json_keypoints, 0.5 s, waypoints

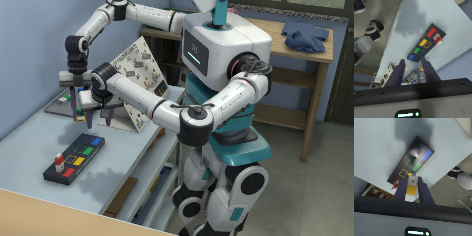R 519 -125 171, 4 22 -98, -99 17 0, 29. L 486 32 231, 0 -50 -87, 100 0 0, 50. Base. Camera 708 1246 962, -33 -80 -50, -93 35 4
{"right": {"points": [514.8, -150.8, 288.0, 543.3, -129.0, 170.9, 495.3, -120.7, 170.9]}, "left": {"points": [486.3, 92.3, 335.3, 521.0, 32.1, 231.4, 451.2, 32.1, 231.5]}, "base": [0.0, 0.0, 0.000]}

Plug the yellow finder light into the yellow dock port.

{"right": {"points": [488.8, -73.0, 284.6, 507.7, -36.8, 170.2, 470.0, -36.3, 170.4]}, "left": {"points": [486.7, 92.3, 335.0, 521.4, 32.1, 231.1, 451.7, 32.0, 231.3]}, "base": [-0.6, 0.0, 0.000]}
